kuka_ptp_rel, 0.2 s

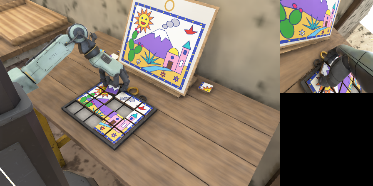R joints 85 4 107 -33 -92 57, 22 -476 37, 0 0 -100, -85 -52 0, 64, tips 20 14 149, 31 98 150, 8 98 150, -13 49 80. Torso joints 708. Base. Camera -623 -89 674, 57 -47 -68, -64 -77 0

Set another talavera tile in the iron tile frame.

PTP_REL {A1 -0.03, A2 -0.12, A3 -0.28, A4 0.00, A5 0.31, A6 0.23}
GRIP(64.2)
